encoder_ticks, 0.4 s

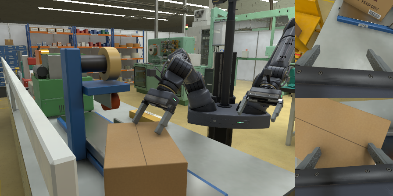R joints 5 61 13 33 -62 61 53, 772 -355 198, 48 -41 -78, -66 -75 0, 110. L joints -15 30 1 108 -18 -1 -8, 568 24 194, 65 -44 -62, -57 -82 -1, 110. Torso joints 539. Camera 1423 -223 431, -96 -19 -21, -20 98 0
2103,2744,2195,2423,1346,2743,2651,110,1872,2393,2059,3276,1841,2034,1957,110,539

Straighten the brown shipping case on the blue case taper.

2098,2749,2213,2462,1363,2708,2614,110,1876,2391,2062,3275,1841,2038,1957,110,538
